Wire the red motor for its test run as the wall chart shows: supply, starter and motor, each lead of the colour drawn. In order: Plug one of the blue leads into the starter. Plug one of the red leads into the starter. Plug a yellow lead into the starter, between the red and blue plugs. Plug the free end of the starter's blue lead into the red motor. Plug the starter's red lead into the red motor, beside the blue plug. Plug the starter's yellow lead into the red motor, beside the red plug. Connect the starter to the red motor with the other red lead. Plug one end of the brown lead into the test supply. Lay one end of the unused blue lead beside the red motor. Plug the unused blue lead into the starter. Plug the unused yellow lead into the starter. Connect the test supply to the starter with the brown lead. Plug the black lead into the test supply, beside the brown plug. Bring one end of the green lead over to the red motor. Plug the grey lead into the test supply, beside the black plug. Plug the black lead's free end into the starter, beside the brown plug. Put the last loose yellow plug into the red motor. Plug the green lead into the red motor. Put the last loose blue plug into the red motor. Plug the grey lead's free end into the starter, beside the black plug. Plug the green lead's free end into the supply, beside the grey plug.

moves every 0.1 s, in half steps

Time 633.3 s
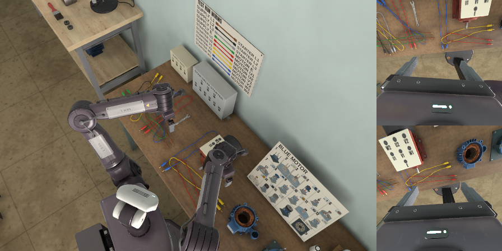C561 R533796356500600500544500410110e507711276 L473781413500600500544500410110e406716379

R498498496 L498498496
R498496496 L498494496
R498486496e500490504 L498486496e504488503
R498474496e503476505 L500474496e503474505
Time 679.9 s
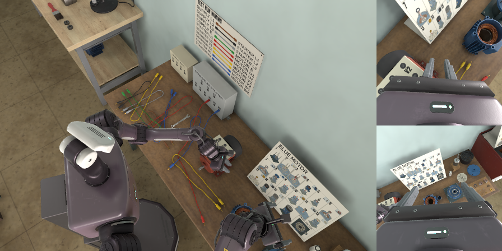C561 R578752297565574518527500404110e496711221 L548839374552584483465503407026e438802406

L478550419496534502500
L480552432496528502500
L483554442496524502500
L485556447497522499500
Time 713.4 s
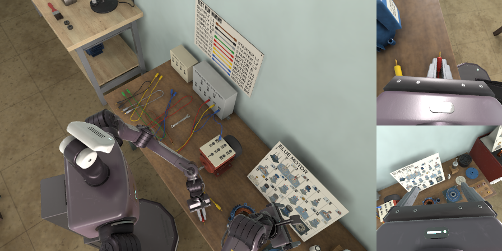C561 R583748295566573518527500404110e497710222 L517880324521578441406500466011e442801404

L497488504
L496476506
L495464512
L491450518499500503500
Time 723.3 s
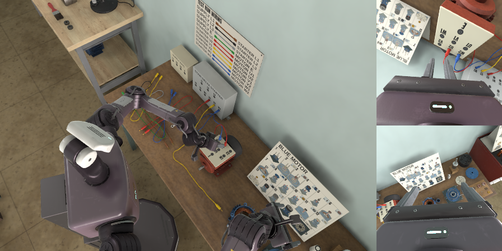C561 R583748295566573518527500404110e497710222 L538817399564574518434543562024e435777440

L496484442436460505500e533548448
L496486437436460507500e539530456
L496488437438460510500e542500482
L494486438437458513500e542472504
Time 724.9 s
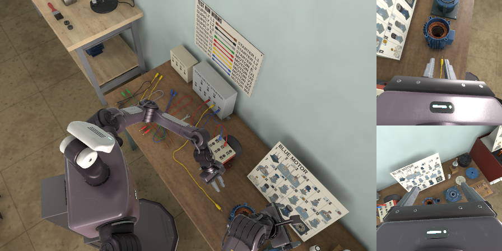C561 R583748295566573518527500404110e497710222 L537831350540580456427499432024e449785426

L499604467499504498500
L499598471
L498588479501502497500
L497574486501502497500
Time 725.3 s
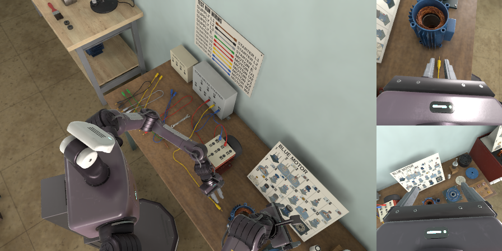C561 R583748295566573518527500404110e497710222 L537856342539580454425499434024e448791418

L500558491501502497500
L498540496
L497524499
L498510501
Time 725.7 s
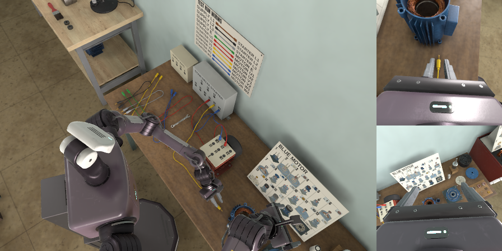C561 R583748295566573518527500404110e497710222 L537866340540579454424500435024e449793415

hold
hold
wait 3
L497498504
hold
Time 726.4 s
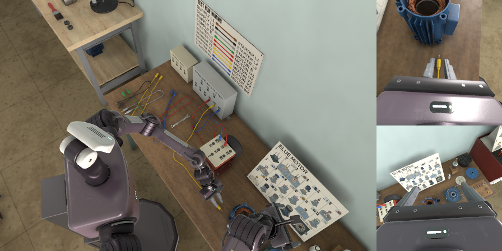C561 R583748295566573518527500404110e497710222 L538867340540579454424500435024e449793415

hold
hold
L497508499
L499522498
L499534498
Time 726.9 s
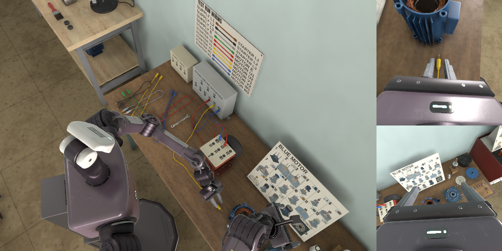C561 R583748295566573518527500404110e497710222 L538869340540579454424500435024e449794414

L499540498499500498500
L499538498
L499530498
L500520500
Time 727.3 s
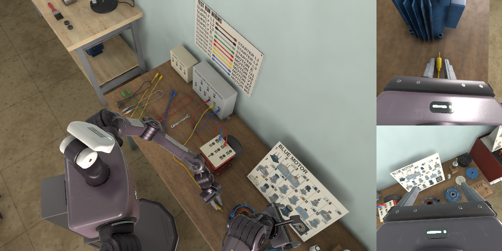C561 R583748295566573518527500404110e497710222 L538878340540579454424500435024e450795410

L497512499
L497504499
hold
hold
L499498503500500500477
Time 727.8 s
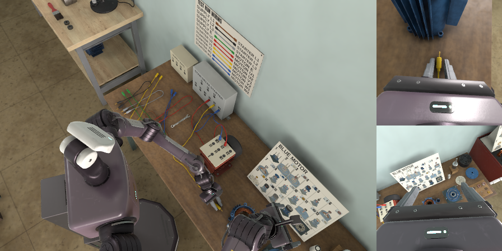C561 R583748295566573518527500404110e497710222 L538879339540579454424500435024e450796409

hold
hold
hold
hold
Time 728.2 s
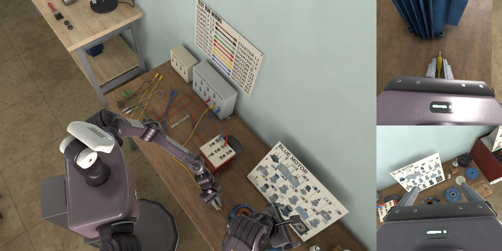C561 R583748295566573518527500404110e497710222 L538879339540579454424500435013e450796409

hold
L496496502
L496488502
L494476505
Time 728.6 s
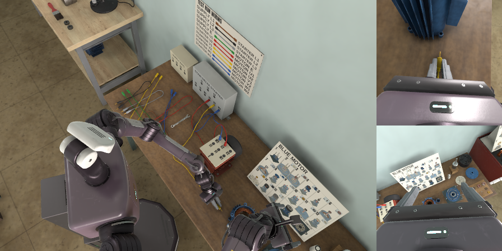C561 R583748295566573518527500404110e497710222 L538878339540579454424500435011e450796409

L492462506
L485448514e493486532
L476434523500498500500
L467424532501496502500
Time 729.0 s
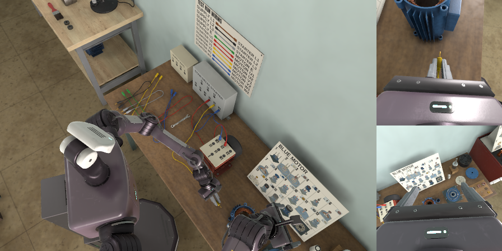C561 R583748295566573518527500404110e497710222 L535867343541579454425500434011e446793417

L458416541501494502500
L452410548501494502500
L449406550501494502500
L447406551501494502500
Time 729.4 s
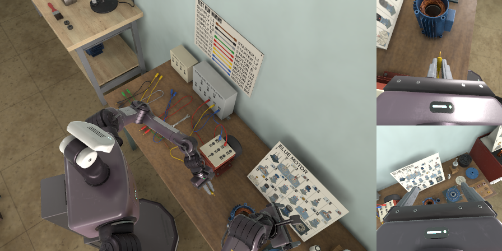C561 R583748295566573518527500404110e497710222 L525848352542580457428500430011e437787430

L447408551501494502500
L449406550501492502500e470448553
L447406551501492502500
L448406552501494502500
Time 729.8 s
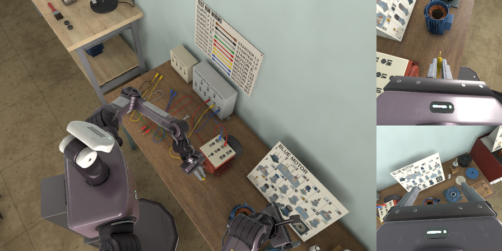C561 R583748295566573518527500404110e497710222 L514827364544581461433501426011e428776442

L448406552501494502500
L453410554503496501500
L461418557508500498500
L481432565516508492500
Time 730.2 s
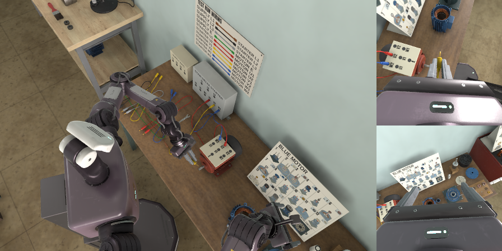C561 R583748295566573518527500404110e497710222 L505809374545582464435502424011e419760451

L501448575527518487500
L522466585537528484500
L540478596546536480500
L551486600552542479500
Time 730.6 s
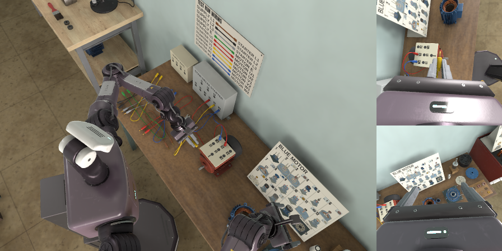C561 R583748295566573518527500404110e497710222 L508799395550584477423531444011e415751454

L552490601556542482500
L552490601558544483500
L554490601560544486500
L554490601561542488500
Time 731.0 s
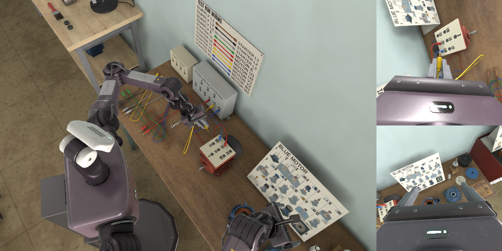C561 R583748295566573518527500404110e497710222 L521797418556583496417555492011e417750454

L554490601560542491500
L553488599562542494500
L553490594563540496500
L551492577559538498500
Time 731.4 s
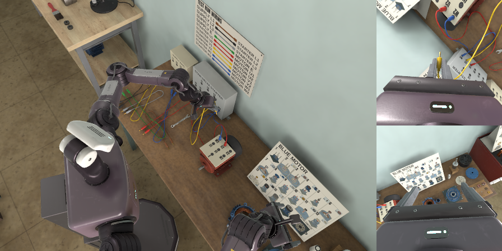C561 R583748295566573518527500404110e497710222 L533795440561578515425551543011e420751454

L550496551555534502500
L547502510547526501500
L548508465540520500500
L545514429532516502500
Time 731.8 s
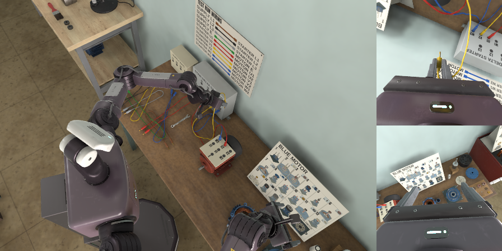C561 R583748295566573518527500404110e497710222 L544796444565571528438528573011e429755452

L543518406528512502500
L540522396525510501500
L538522397522510500500
L531530405521510501500
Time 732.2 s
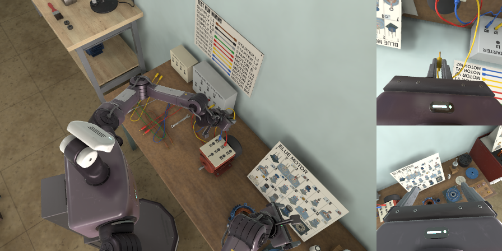C561 R583748295566573518527500404110e497710222 L554801422566566536444511582011e445763444

L519540415517508503500e556516464
L504552431513506503500
L491562449509504500500
L482568462
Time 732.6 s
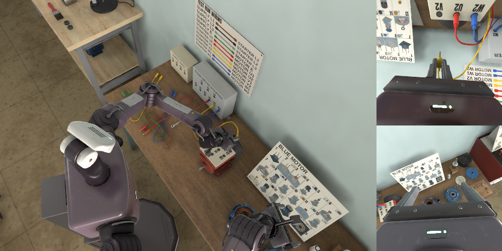C561 R583748295566573518527500404110e497710222 L557813406567563540448501585011e453766438

L478564473502502499500
L480550483
L487532491
L490518494500500500500
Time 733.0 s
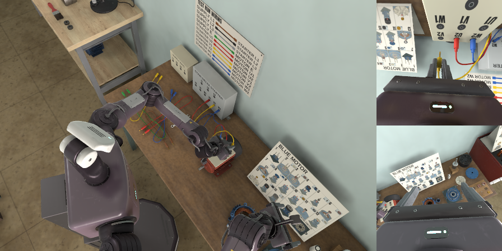C561 R583748295566573518527500404110e497710222 L553824402567562540448500586011e454765438

hold
L497500499
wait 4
L497498499
hold
hold
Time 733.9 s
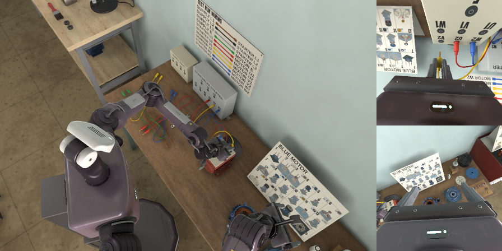C561 R583748295566573518527500404110e497710222 L553825401567562540448500586011e454765438

hold
L498504501
L496512502
L498518501
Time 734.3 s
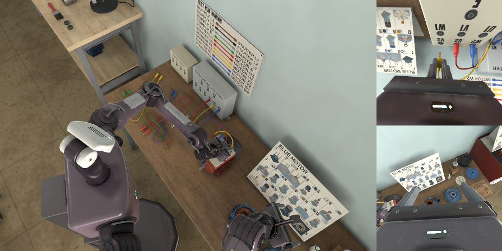C561 R583748295566573518527500404110e497710222 L553827401567562540448500586011e455765438

L498524501
L498522501502500499500
L496518500
L497516499
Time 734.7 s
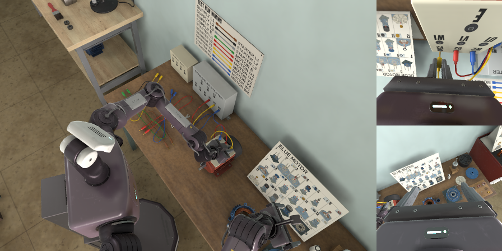C561 R583748295566573518527500404110e497710222 L553832401567561541448500586011e456764437

L497514499
L498510501
L498508501
hold
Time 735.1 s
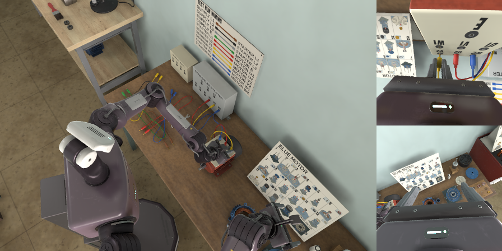C561 R583748295566573518527500404110e497710222 L553834401568561541448500586011e457764436

hold
L498516501
L496528502
L496532500
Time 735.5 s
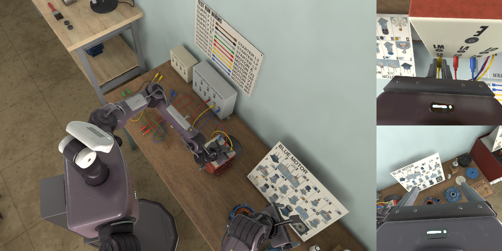C561 R583748295566573518527500404110e497710222 L553836401568560542448500585011e458764436

L496538500
L498532501
hold
hold
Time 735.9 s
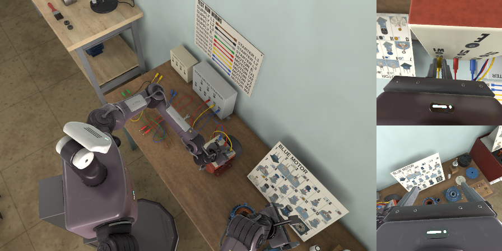C561 R582748295566573518527500404110e497710222 L553837401569559542447500585011e459764435

L496524502
L496514502
L496506500
L496498500
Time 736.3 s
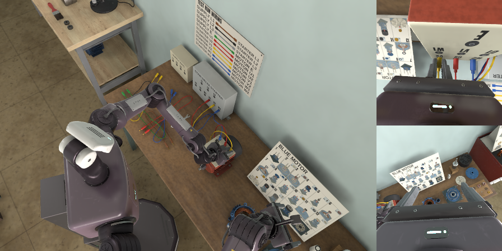C561 R583748295566573518527500404110e497710222 L553837401568561541448500585011e458764436

L496496500
hold
hold
hold
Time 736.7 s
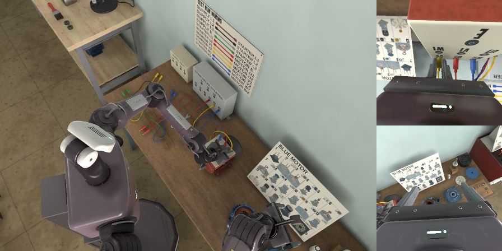C561 R583748295566573518527500404110e497710222 L553837401568561541448500586011e458764436

R496498500500500500460 L497496499500500500513
R496498500500498500460
R496498500500498500460
hold
R496500500500502500460
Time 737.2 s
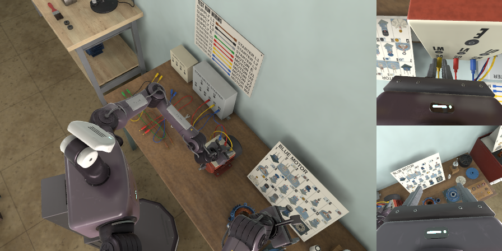C561 R583748295566573519528500404081e497710221 L553837401567561541448500586020e458764436

R496500502500502500460
R498500501500500500460
R498498501500500500460 L496500502
R498498501500500500474
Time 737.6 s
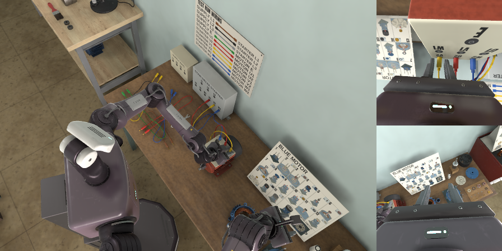C561 R583748295566573518527500404039e497710222 L553837401567561541448500586024e458764436

R496498502
hold
L493494499
L488486495
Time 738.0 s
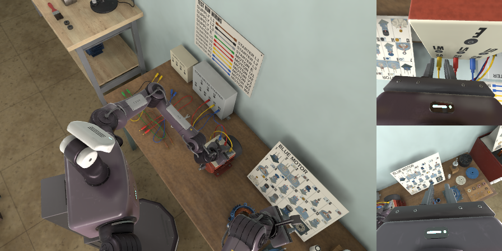C561 R583748295566573518527500404027e497710222 L552836401567561541448500586024e457764436

L480474490
L473462486498500501500
R494500501499498498500 L466452485495496498500
R488506503496496500500 L460446486491492495500
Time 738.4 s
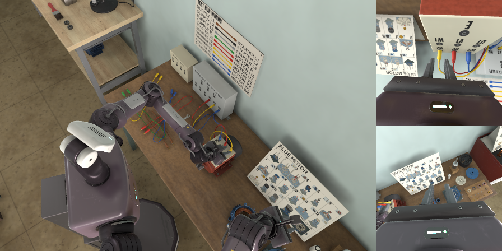C561 R583748295566573519528500404027e497711221 L547828398567562540447502585024e453766438

R477518507491490504500 L459448493482486491500
R465530510485482505500 L462456503473478486500
R452544515478474509500 L463472511463470483500
R437554517472468511500 L463486520456464479500
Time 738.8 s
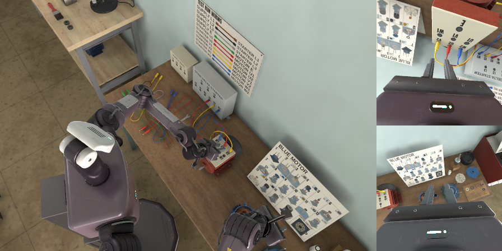C561 R576755297560578518540490409027e497711222 L538819398567564538436524573024e441773440

R430562521470464512500 L465496524451460477500
R428566522471460514500e511496513 L466500526449458478500
R428566522472458516500e508484516 L466502526449458478500
R427566520474456515500e509484518 L467500523451458477500
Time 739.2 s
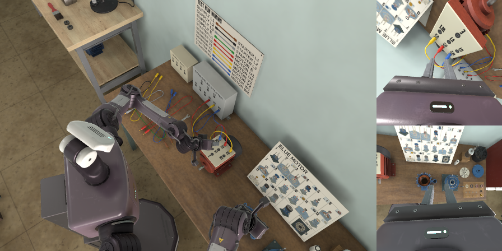C561 R561770302546587516567478429027e499710224 L531819404566567534425557534024e427776443

R427566518476456514500e511490519 L467500523450458480500
R427566518478456515500e517500521 L467502523451456482500
R426566521479454517500 L465504524451456482500
R427566520481454516500 L468502525451456482500
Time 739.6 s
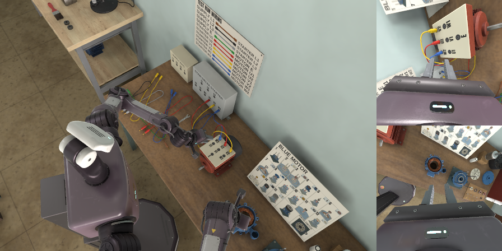C561 R545785306530594513589477461027e502709228 L524820409566569530432572484024e413779441

R427566520484454517500 L468500525449454483500
R427566518486452518500 L465500524449454483500
R427564518488452517500e525508532 L465502524452454484500
R427562518490452516500e527508536 L467502523453454485500
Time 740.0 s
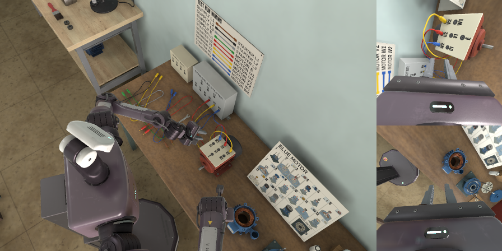C561 R529800311513599510599487499027e507711234 L517820415565571525456563436024e399784434

R427564520493452517500e528520535 L467500523451454486500
R427564520494452519500e531534536 L467500523451452486500
R428562517495452518500e528532540 L467502523452452488500
R432560516500454518500e524528540 L469502522454454489500e485548416
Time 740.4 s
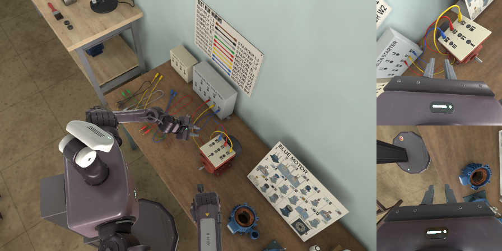C561 R513814315497600507593501536027e514717243 L510820420564574521490535407024e389792419

R438554515502458517500 L471502519460460491500e497540426
R448544512502466513500 L474500515465466493500e505528446
R461532508500476509500 L481500511476474496500e508518467
R476520505501484506500 L490500507486484498500
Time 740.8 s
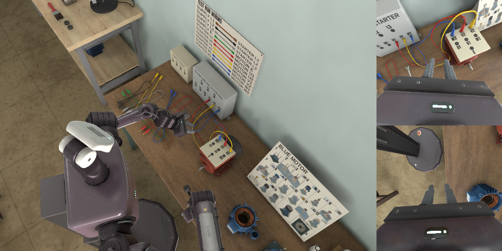C561 R502825318485599504580510559027e517722250 L504821424563575518517509402024e388799406

L495500503
R496500500 L497498499497498499500
hold
hold
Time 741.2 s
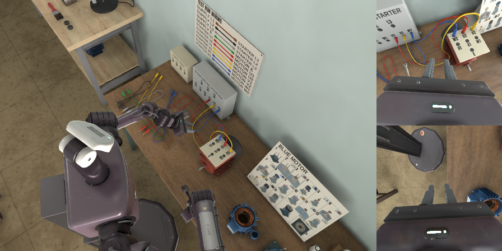C561 R500826319483599504578510562027e518723251 L504821424563576517521505402024e388799405

hold
hold
R500500496 L499500498
R502500495
L498498496
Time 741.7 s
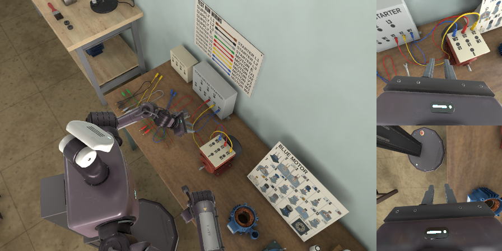C561 R501826319483599504578510562027e518723250 L504821424563576518521505402024e388799405

hold
hold
hold
B499503503
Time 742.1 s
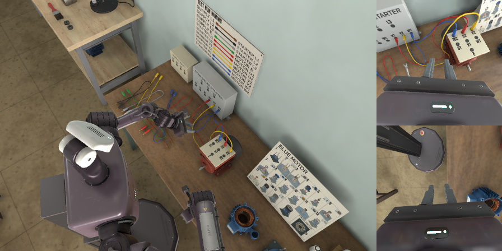C561 R501826319483599504578510562027e518723250 L504821424563576518521506402024e388800405

B497512512
B494524525
B490536538
B488545547
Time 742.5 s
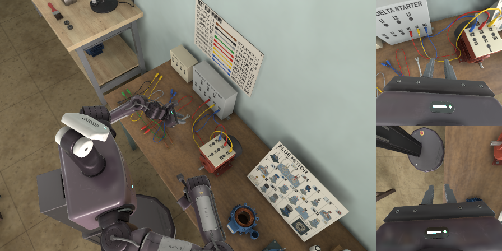C561 R495826336483598503572510569027e517723267 L488821442561576524529506405024e377799411

B486549551
B486549550
B488544546
R503500487501500502500 B490535537
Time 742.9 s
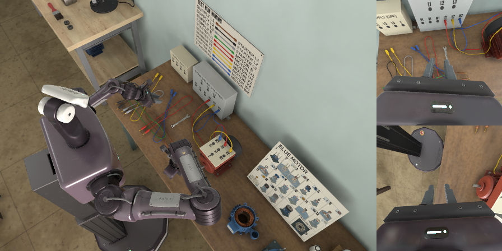C561 R480826365483599500562511578027e513723301 L460821469558576531542505409024e352799423

B493524525
B497511512
B500507508
B501514514
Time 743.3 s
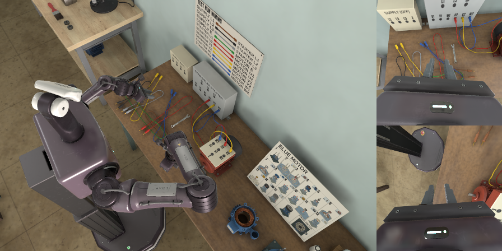C561 R475826374482598500557511581027e510723312 L449821476556575535547506412024e343800426

B501527526
B500539536
B500547543
B499551547
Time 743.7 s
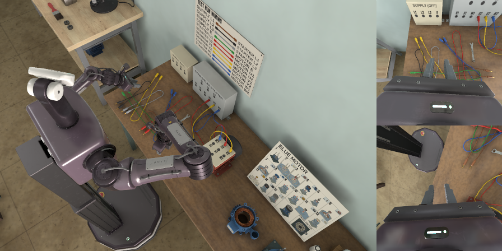C561 R461826400482598497547511587027e505723339 L423821499551576541557505418024e327799434

B499549547
R504500489 B499544542
B500536535
B500526525
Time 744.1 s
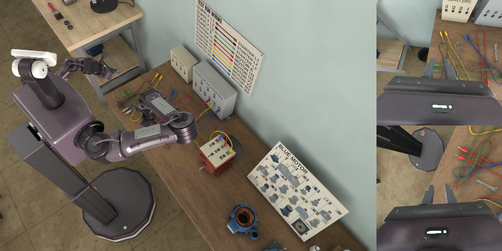C561 R445826424483598495536511592027e495723370 L395821517546576547567505426024e306799441

B500514514
hold
hold
hold
